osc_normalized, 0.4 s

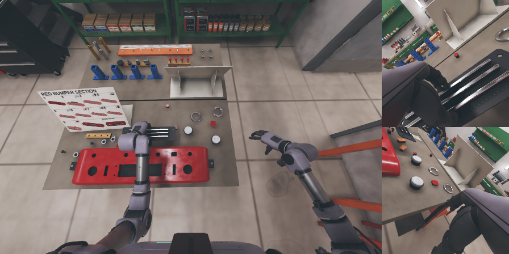R 390 -391 142, 3 1 -100, 82 57 3, 96, tips 15 -12 123, 26 105 124, 5 106 125, -16 106 122, -40 102 103. L 472 261 119, 3 0 -100, -100 -1 -3, 47, tips 15 -14 124, 23 -76 125, 5 -76 125, -12 -43 56, -28 -40 51. Base. Head 0 69. Camera 216 0 875, 36 0 -93, 0 -100 0

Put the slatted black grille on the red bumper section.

[0.000, 0.000, 0.000, 0.000, 0.000, 0.000, -1.00, 0.000, 0.000, 0.000, 0.000, 0.000, 0.000, 0.000, 0.000, 0.000, 0.000, 0.000, 0.000, 0.000, 0.000, 0.000, -0.571, 0.108, -0.001, 0.000, 0.000, 0.000, 0.33, 0.000, 0.000, 0.000, 0.000, 0.000, 0.000, 0.000, 0.000, 0.000, 0.000, 0.000, 0.000, 0.000, 0.000, 0.000, 0.000, 0.000, 0.000, 0.000, 0.000]
